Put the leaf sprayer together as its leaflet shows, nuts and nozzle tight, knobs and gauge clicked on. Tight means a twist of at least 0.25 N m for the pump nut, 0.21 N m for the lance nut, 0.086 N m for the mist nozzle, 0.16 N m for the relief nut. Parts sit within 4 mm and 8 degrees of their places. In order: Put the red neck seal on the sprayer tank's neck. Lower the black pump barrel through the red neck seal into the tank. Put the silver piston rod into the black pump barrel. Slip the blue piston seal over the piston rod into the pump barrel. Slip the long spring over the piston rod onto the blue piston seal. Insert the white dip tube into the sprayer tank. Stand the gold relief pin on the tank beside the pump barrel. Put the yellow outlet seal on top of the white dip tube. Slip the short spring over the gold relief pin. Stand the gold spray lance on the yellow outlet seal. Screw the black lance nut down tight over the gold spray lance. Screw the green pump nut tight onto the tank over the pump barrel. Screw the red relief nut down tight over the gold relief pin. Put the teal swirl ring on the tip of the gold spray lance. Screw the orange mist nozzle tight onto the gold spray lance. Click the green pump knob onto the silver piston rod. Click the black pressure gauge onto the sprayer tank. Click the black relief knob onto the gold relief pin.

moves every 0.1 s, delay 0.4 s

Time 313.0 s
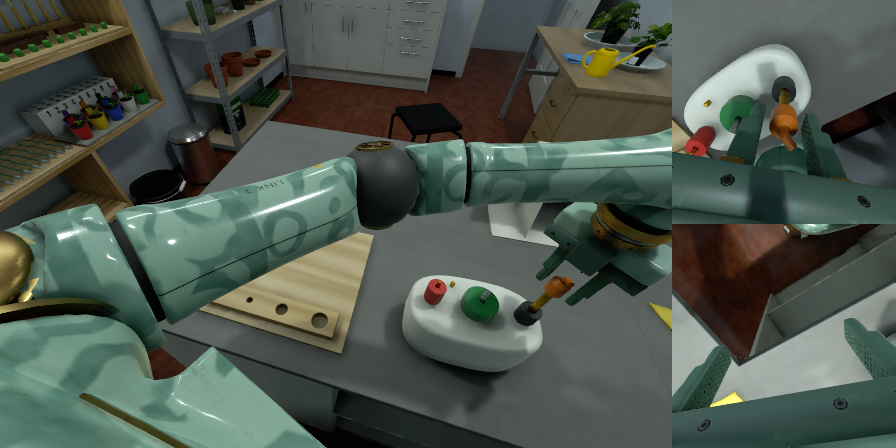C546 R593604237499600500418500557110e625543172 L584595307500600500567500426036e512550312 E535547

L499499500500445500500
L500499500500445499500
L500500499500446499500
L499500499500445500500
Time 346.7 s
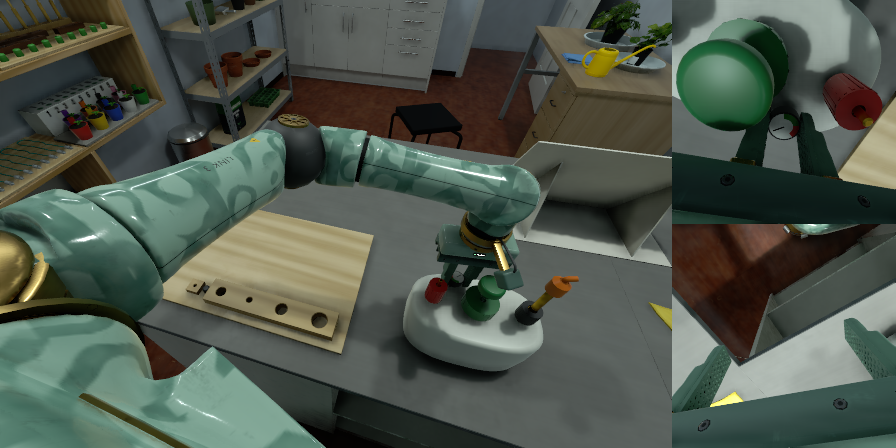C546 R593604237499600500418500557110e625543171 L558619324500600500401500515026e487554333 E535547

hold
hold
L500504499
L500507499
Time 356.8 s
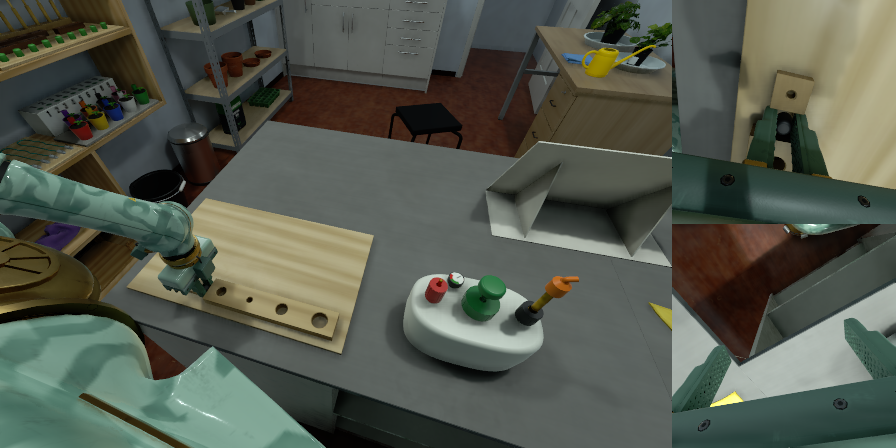C546 R593604237500600500418500557110e625543171 L427646335500600500529500596015e386538309 E535547

L510477501e496496493
L525475502
L539476502500501500500
L548478502
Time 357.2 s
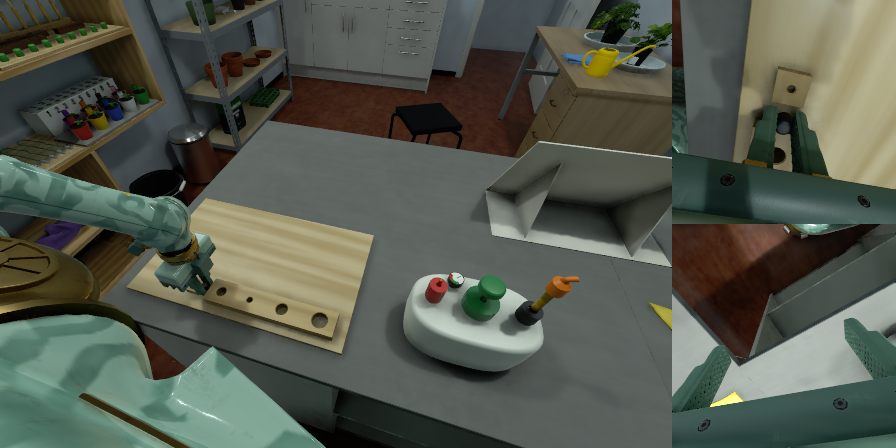C546 R593604237500600500418500557110e625543171 L428641335500600500529500596015e385535307 E535547

L551480502500501500500
L552481500500502500500
L552482499
L551481498500501500500
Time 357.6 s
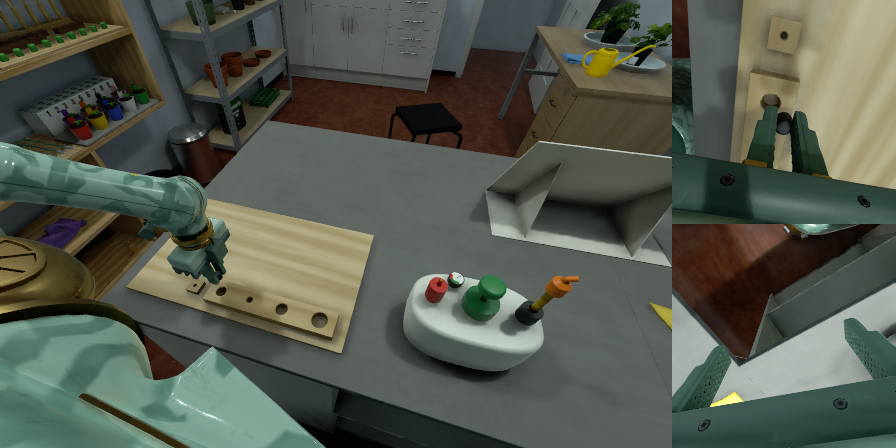C546 R593604237500600500418500557110e625543171 L443631336500600500530500595015e387538310 E535547

L552481497500501500500
L552481495500501500500e540513530
L551482494500501500500
L550481493500502500500
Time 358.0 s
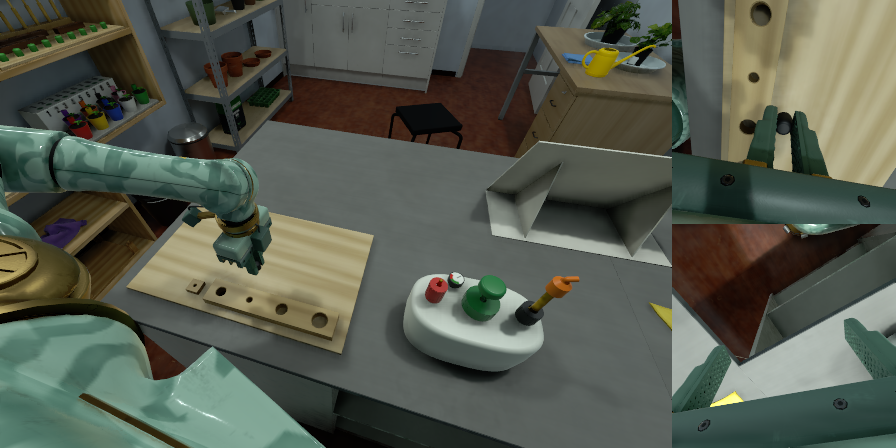C546 R593604237500600500418500557110e625543171 L466622336500600500532500595015e398547321 E535547

L550481492
L551481490
L551481489500501500500
L550481488
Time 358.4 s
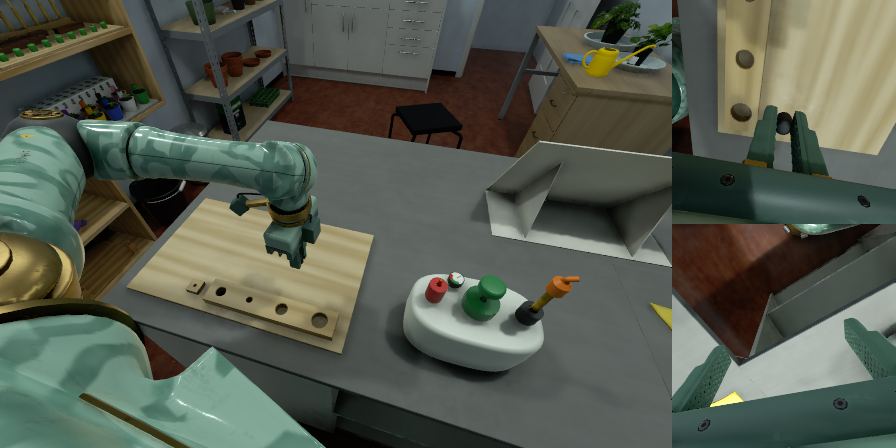C546 R593604237500600500418500557110e625543171 L488614333500600500534500594015e417552334 E535547

L550481487501501499500
L549481485501502499500
L549481484
L549481483500501499500
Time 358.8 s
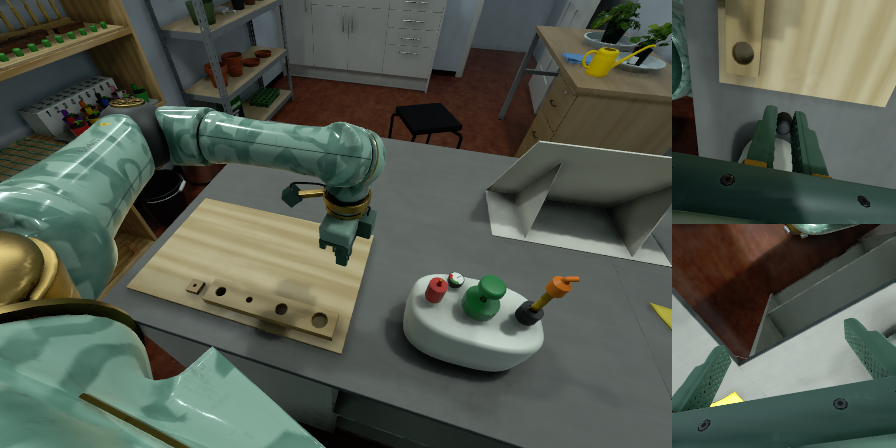C546 R593604237500600500418500557110e625543171 L511606329499600500535501594015e440551341 E535547

L547485483500501499500
L539499485500501499500
L529514489500501499500
L515519494
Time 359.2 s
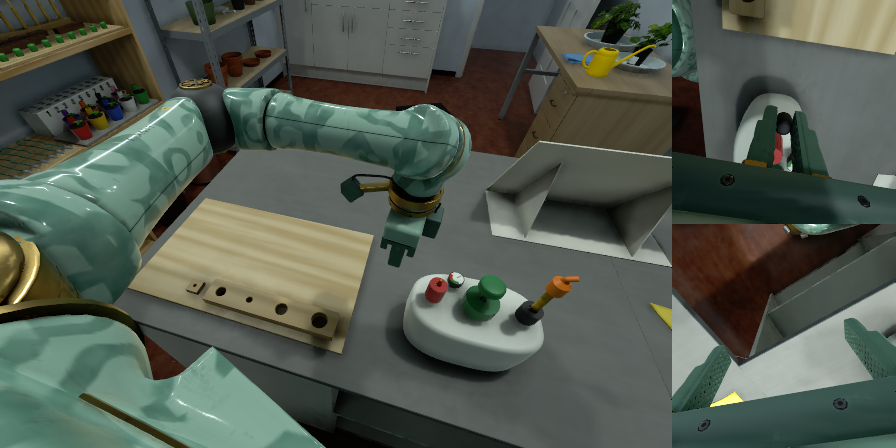C546 R593604237500600500418500557110e625543171 L533598322499600500537500593015e464545342 E535547

L504516498
L499510500
hold
hold
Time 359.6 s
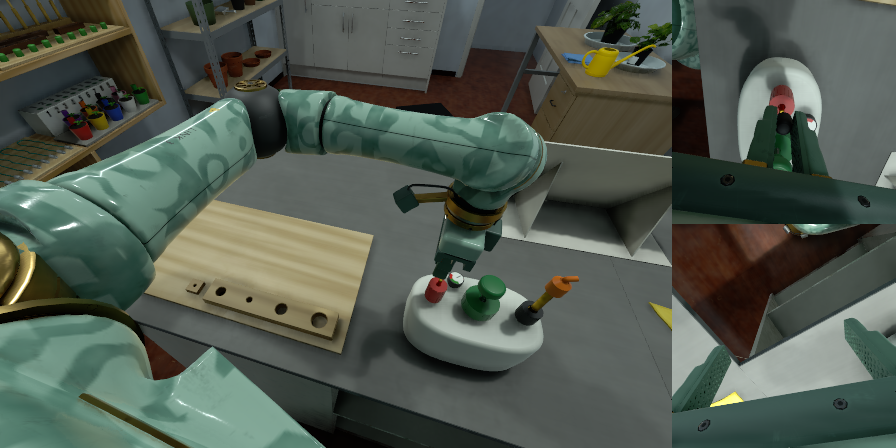C546 R593604237500600500418500557110e624543171 L546601317499600500538500592015e477547338 E535547

hold
hold
hold
L499500500
hold
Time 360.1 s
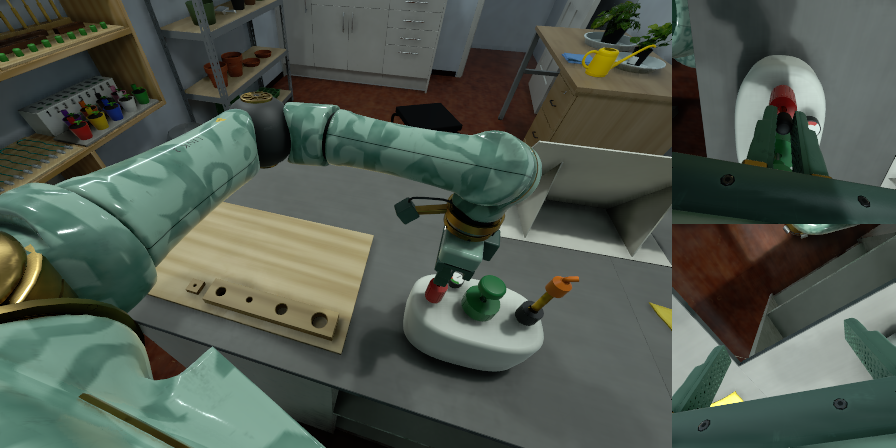C546 R593604237499600500418500557110e625543171 L545604317500600500538500592015e477549338 E535547

L499499500
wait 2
L500502499
L500504498
L501507498
L502508499e501510498
L501505500
hold
